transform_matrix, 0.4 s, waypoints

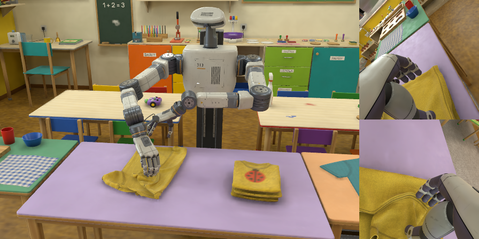R 735 -203 58, -2 -12 -99, 65 75 -11, 54, tips 15 13 125, 21 82 125, 4 82 125, -12 79 122, -27 81 109. L 463 -207 92, 1 -17 -99, -7 98 -17, 70, tips 15 -4 124, 22 -89 125, 4 -89 125, -13 -90 122, -28 -90 109. Camera 1933 89 752, -92 -13 -37, -13 99 -1
right matrix: -0.758 0.652 -0.024 0.735 0.649 0.750 -0.125 -0.203 -0.063 -0.110 -0.992 0.058; gripper: 0.054; thumb: 0.015 0.013 0.125; index: 0.021 0.082 0.125; middle: 0.004 0.082 0.125; ring: -0.012 0.079 0.122; little: -0.027 0.081 0.109
left matrix: -0.997 -0.071 0.013 0.463 -0.072 0.983 -0.171 -0.207 -0.001 -0.172 -0.985 0.092; gripper: 0.070; thumb: 0.015 -0.004 0.124; index: 0.022 -0.089 0.125; middle: 0.004 -0.089 0.125; ring: -0.013 -0.090 0.122; little: -0.028 -0.090 0.109

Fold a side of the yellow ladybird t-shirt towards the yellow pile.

right matrix: -0.709 0.695 0.117 0.767 0.682 0.719 -0.135 -0.221 -0.178 -0.016 -0.984 0.079; gripper: 0.041; thumb: 0.015 0.018 0.124; index: 0.021 0.076 0.125; middle: 0.004 0.077 0.125; ring: -0.012 0.078 0.122; little: -0.027 0.079 0.109
left matrix: -0.997 -0.071 0.013 0.463 -0.073 0.983 -0.171 -0.207 -0.001 -0.171 -0.985 0.092; index: 0.021 -0.089 0.125; ring: -0.012 -0.090 0.121; little: -0.028 -0.091 0.109
